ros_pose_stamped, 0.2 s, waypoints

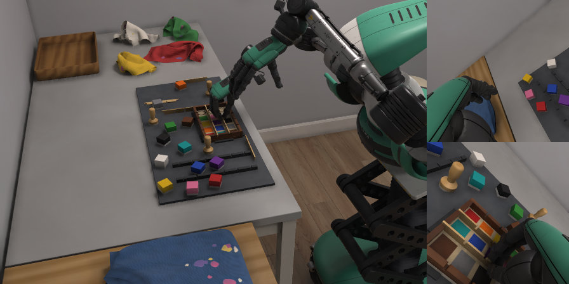R 527 -306 842, 6 -4 -100, 99 10 6, 0, tips 15 39 124, 23 53 125, 8 51 125, -10 43 56, -22 42 51. L 518 34 1122, 0 0 -100, -100 0 0, 96, tips 15 12 123, 21 -106 124, 4 -106 125, -13 -107 122, -28 -104 102. Base. Camera 860 1093 1721, -17 -81 -56, -97 24 -4
right_pose: {position: {x: 0.5268, y: -0.3063, z: 0.8420}, orientation: {x: 0.671, y: 0.741, z: 0.005, w: 0.039}}
right_gripper: {position: 0.0000}
right_thumb: {thumb_x: 0.0155, thumb_y: 0.0394, thumb_z: 0.1243}
right_index: {index_x: 0.0234, index_y: 0.0531, index_z: 0.1248}
right_middle: {middle_x: 0.0078, middle_y: 0.0512, middle_z: 0.1252}
right_ring: {ring_x: -0.0101, ring_y: 0.0430, ring_z: 0.0557}
right_little: {little_x: -0.0220, little_y: 0.0419, little_z: 0.0510}
left_pose: {position: {x: 0.5177, y: 0.0343, z: 1.1215}, orientation: {x: 0.707, y: -0.707, z: 0.000, w: 0.000}}
left_gripper: {position: 0.0960}
left_thumb: {thumb_x: 0.0151, thumb_y: 0.0120, thumb_z: 0.1231}
left_index: {index_x: 0.0211, index_y: -0.1057, index_z: 0.1242}
left_middle: {middle_x: 0.0040, middle_y: -0.1062, middle_z: 0.1253}
left_ring: {ring_x: -0.0125, ring_y: -0.1069, ring_z: 0.1215}
left_little: {little_x: -0.0281, little_y: -0.1044, little_z: 0.1022}
base: {forward: 0.0000, left: 0.0000, turn_left: 0.000}

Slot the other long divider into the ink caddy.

right_pose: {position: {x: 0.5264, y: -0.3070, z: 0.8384}, orientation: {x: 0.671, y: 0.740, z: 0.012, w: 0.034}}
right_thumb: {thumb_x: 0.0147, thumb_y: 0.0577, thumb_z: 0.1171}
right_index: {index_x: 0.0214, index_y: 0.0448, index_z: 0.1214}
right_middle: {middle_x: 0.0055, middle_y: 0.0410, middle_z: 0.1196}
right_ring: {ring_x: -0.0104, ring_y: 0.0424, ring_z: 0.0558}
right_little: {little_x: -0.0213, little_y: 0.0411, little_z: 0.0509}
left_pose: {position: {x: 0.5178, y: 0.0345, z: 1.1214}, orientation: {x: 0.707, y: -0.707, z: 0.000, w: 0.000}}
